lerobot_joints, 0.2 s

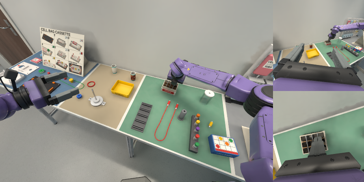R joints 93 45 75 79 47 81 51, 660 -324 70, 35 -23 -91, -56 -83 0, 1. L joints 139 99 46 130 -35 -30 130, 484 212 303, 59 -79 -16, -81 -57 -13, 94. Torso joints 760. Base. Camera 128 -9 624, 66 -8 -75, -11 -99 0
{"right_j1.pos": 92.9, "right_j2.pos": 44.7, "right_j3.pos": 74.8, "right_j4.pos": 78.5, "right_j5.pos": 46.8, "right_j6.pos": 81.5, "right_j7.pos": 50.8, "right_grip.pos": 1, "left_j1.pos": 139.2, "left_j2.pos": 99.3, "left_j3.pos": 45.6, "left_j4.pos": 130.0, "left_j5.pos": -35.1, "left_j6.pos": -30.5, "left_j7.pos": 130.3, "left_grip.pos": 100, "t1.pos": 760.0, "forward.pos": 0.0, "left.pos": 0.0, "turn_left.pos": 0.0}

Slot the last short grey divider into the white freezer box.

{"right_j1.pos": 92.0, "right_j2.pos": 44.5, "right_j3.pos": 74.7, "right_j4.pos": 78.1, "right_j5.pos": 46.7, "right_j6.pos": 80.5, "right_j7.pos": 51.4, "right_grip.pos": 0, "left_j1.pos": 139.2, "left_j2.pos": 99.2, "left_j3.pos": 45.6, "left_j4.pos": 130.0, "left_j5.pos": -35.1, "left_j6.pos": -30.5, "left_j7.pos": 130.2, "left_grip.pos": 100, "t1.pos": 760.0, "forward.pos": 0.0, "left.pos": 0.0, "turn_left.pos": 0.0}
